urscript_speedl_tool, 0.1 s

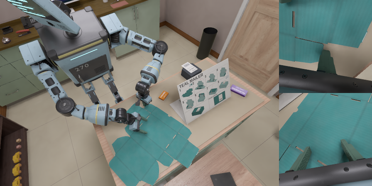R -47 891 388, 66 75 -3, -5 0 -100, 80. L -47 896 565, 1 100 1, -75 0 66, 0. Base. Camera 917, -8 79 60, 100 10 0

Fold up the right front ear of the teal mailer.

speedl(in_tool([0.000, 0.000, 0.000, 0.00, 0.00, 0.00]), a=5) # right
rq_move(68) # right
speedl(in_tool([0.001, -0.012, -0.069, 0.16, 0.51, 0.00]), a=5) # left
rq_move(255) # left
set_base([0.000, 0.000, 0.00])
